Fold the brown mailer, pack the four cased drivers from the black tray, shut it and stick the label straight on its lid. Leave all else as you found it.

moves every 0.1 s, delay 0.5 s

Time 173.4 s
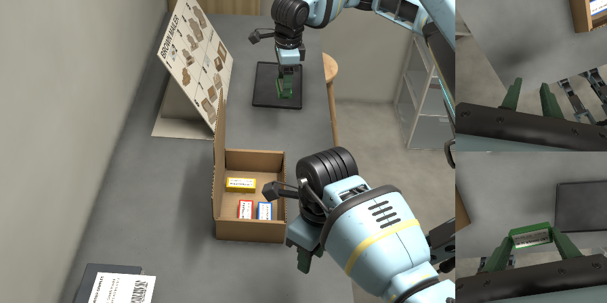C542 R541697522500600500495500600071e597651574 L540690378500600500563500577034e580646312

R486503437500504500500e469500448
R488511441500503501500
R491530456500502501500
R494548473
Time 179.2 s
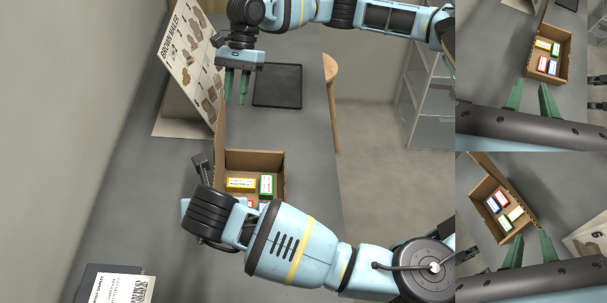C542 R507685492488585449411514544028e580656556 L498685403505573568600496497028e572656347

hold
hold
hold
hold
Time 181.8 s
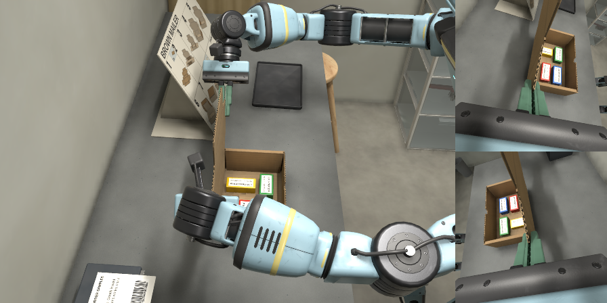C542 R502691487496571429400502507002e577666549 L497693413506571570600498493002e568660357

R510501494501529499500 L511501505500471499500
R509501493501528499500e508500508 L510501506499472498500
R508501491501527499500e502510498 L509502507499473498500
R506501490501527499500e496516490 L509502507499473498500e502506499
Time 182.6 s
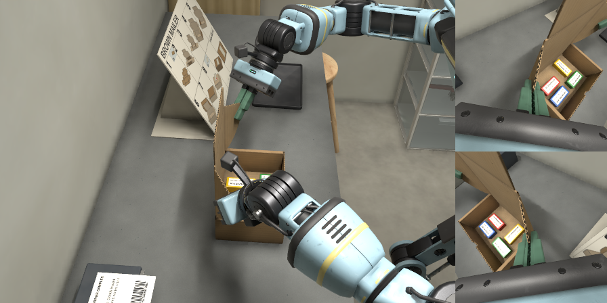C542 R509691484452571449428501570002e590666565 L503693415459571557581500558002e581662332

R504503487501532503500 L506504511501467502500
R507507488500526511500 L509509509503473510500
R512512491501518520500 L513513506504481519500
R516515495501508526500e509522496 L516517502504491525500
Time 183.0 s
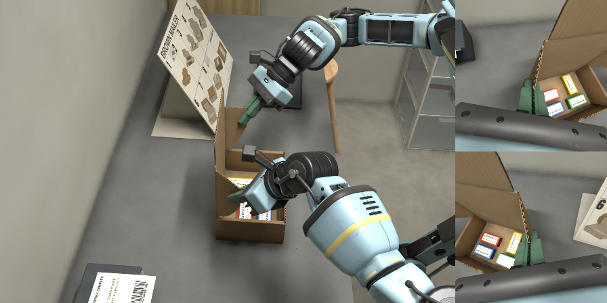C542 R512691480432571480473501596002e584673556 L507693419436571529542500591002e579669337

R517518497503501528500e514521505 L515519499503498527500
R515518499504498526500 L514519498502501526500
R512517499503497523500 L512518498501502523500e517522492
R507512499502498514500 L508512499501502514500
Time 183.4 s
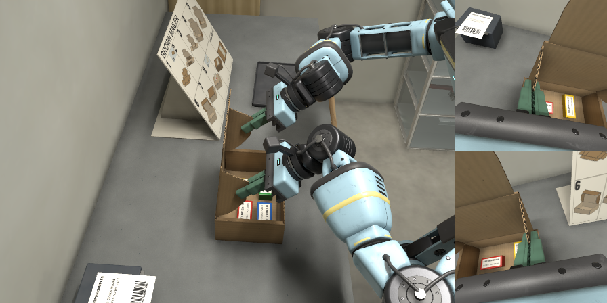C542 R515693475418557509512501599002e579680543 L511695423418557503503500600002e576677348

R503505499501499505500
hold
L500502501500500499500
hold
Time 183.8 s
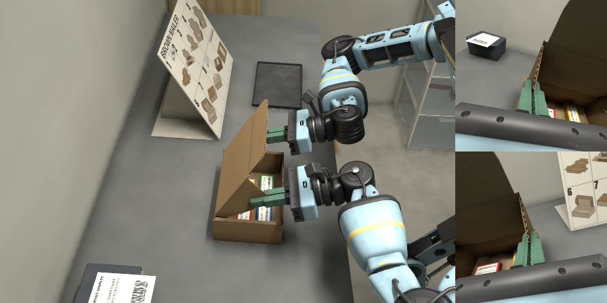C542 R521699475404524511512503599002e583687545 L517701423403524503503498600002e582686345

hold
R500501500501499499514
R500501500501499499513
R499501499500500499500
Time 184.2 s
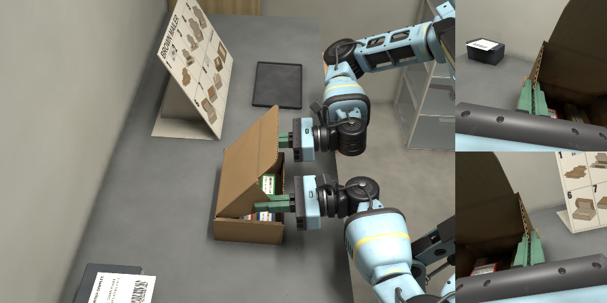C542 R522701475402515510511503599002e586690546 L518703422401515505504498600002e585689344

hold
R500500500
R512500499501500495500
R525498497501499489500e499498501
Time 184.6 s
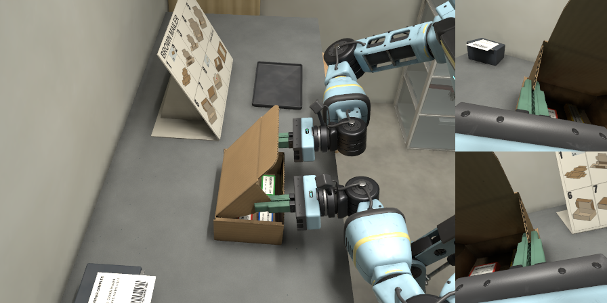C542 R522701475402515509510502599011e586690546 L518703422401515504504498600002e585689344

R529491498505496482500e495489503
R526482500511493475500
R520476501515491472500
R515473502516489471535
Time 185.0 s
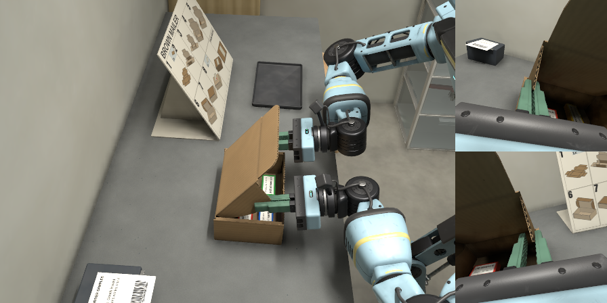C542 R523701474402516510510502599015e586690546 L518703423401515505504498600002e585689344

R512470500517487472500
R510467498518484474500e479457490
R508464493520479478500e479440492
R507461489520475483500e483429493
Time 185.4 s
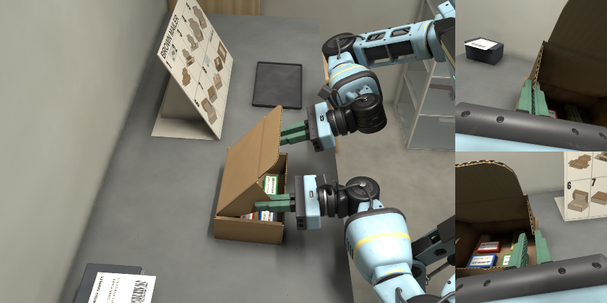C542 R534697474410544506502490599015e584686547 L518703423401515506505497600002e585689344

R504460485520473485500e489426492
R500462484520472486500e495429487
R491467482519472489500e499437484
R482474480518471493500e500455480
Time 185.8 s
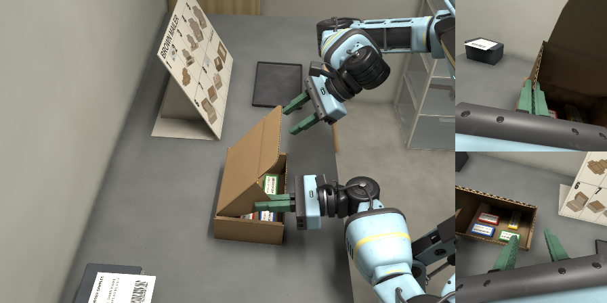C542 R540682472434575504467466588050e574664544 L518703423401515506505497600002e585689344

R473480479518469496500e498472477
R467487479517469498500
R465498484512478499500
R467507489
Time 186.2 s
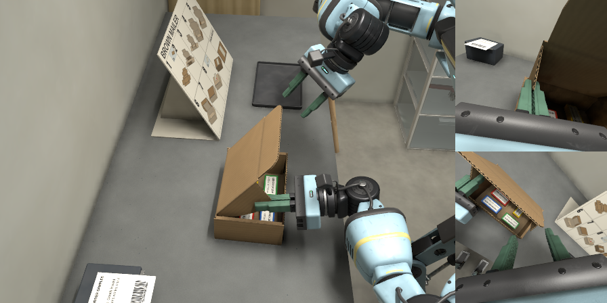C542 R541667466447585504433455559050e571641541 L518703423401515506505497600002e585689344

R478517495501498500500
R493523498500500499500
R505526499500500497500
R511526499499500495500
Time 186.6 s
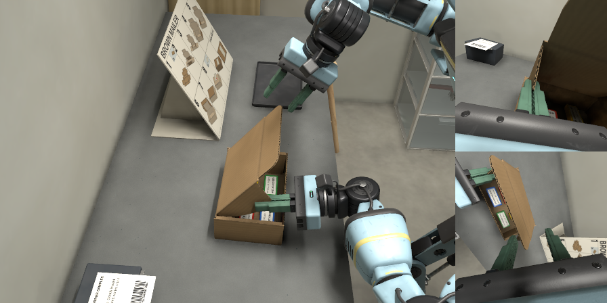C542 R529660457451587504414451513050e570627531 L518703423401515506505497600002e585690344

R512526500499500492500
R510529500499500489500
R504532501499501488500e498515500
R499533501499501488500
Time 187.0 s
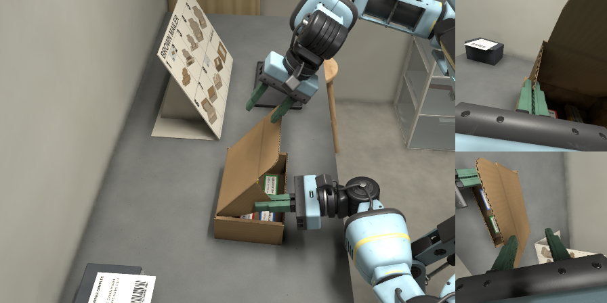C542 R522667455452588505413452508050e568631527 L518703423401515506505497600002e585690344

R494530502500500489500
R490526502500500491500 L499501499500499499514
R491517502500500494500 L499500499500499499513
hold
